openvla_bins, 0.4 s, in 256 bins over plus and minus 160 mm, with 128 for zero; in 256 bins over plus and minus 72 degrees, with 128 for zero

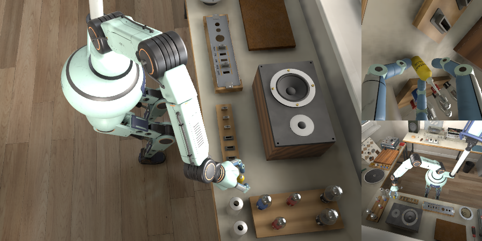R 205 204 1193, 59 25 77, 79 -38 -49, 44, tips 0 -30 147, 26 15 146, -26 15 146. Base. Camera 1202, -2 -43 -90

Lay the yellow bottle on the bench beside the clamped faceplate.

128 128 128 128 128 128 15 128 138 127 120 123 128 136 123 128 128 128 128
